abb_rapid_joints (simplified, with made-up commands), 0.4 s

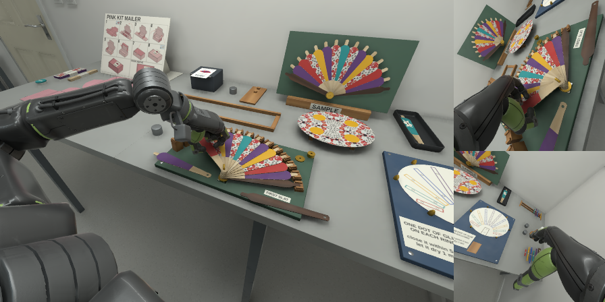R joints 143 63 -97 85 97 -98 22, 440 -385 1163, 0 0 -100, 100 0 0, 96, tips 15 -12 123, 21 106 124, 4 106 125, -13 107 122, -28 104 102. L joints 136 88 -123 127 83 -63 12, 409 332 906, 10 13 -99, -89 46 -3, 10, tips 17 -28 106, 18 -63 107, 6 -43 69, -10 -41 62, -21 -40 56. Torso joints 274. Base. Head 35 40. Camera 90 49 1253, 63 44 -64, 58 -82 0
T_ROB_R: MoveAbsJ [142.9,62.9,-97.2,85.3,96.7,-97.6,22.4], v10, fine, tool0;
T_ROB_R: g_MoveTo 96.0;
T_ROB_R: Set_thumb [14.9,-12.1,123.1];
T_ROB_R: Set_index [21.1,105.6,124.2];
T_ROB_R: Set_middle [3.9,106.3,125.3];
T_ROB_R: Set_ring [-12.5,106.7,121.6];
T_ROB_R: Set_little [-28.1,104.4,102.2];
T_ROB_L: MoveAbsJ [136.3,87.6,-122.9,126.8,82.7,-63.5,11.8], v10, fine, tool0;
T_ROB_L: g_MoveTo 10.4;
T_ROB_L: Set_thumb [17.0,-28.0,106.0];
T_ROB_L: Set_index [17.8,-63.4,107.3];
T_ROB_L: Set_middle [5.9,-43.5,69.3];
T_ROB_L: Set_ring [-9.7,-40.6,62.2];
T_ROB_L: Set_little [-21.4,-40.1,56.3];
Set_torso [274.0];
Set_base [0.0,0.0,0.0];
Set_head [35.3,39.7];

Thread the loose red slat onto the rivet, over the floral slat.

T_ROB_L: MoveAbsJ [135.5,87.6,-122.9,126.7,82.7,-62.8,11.9], v10, fine, tool0;
T_ROB_L: g_MoveTo 9.1;
T_ROB_L: Set_thumb [17.4,-27.9,105.7];
T_ROB_L: Set_index [17.9,-62.0,106.7];
T_ROB_L: Set_middle [5.9,-43.5,69.2];
T_ROB_L: Set_ring [-9.8,-40.6,62.0];
T_ROB_L: Set_little [-21.2,-40.2,56.2];
Set_base [0.1,0.0,0.0];
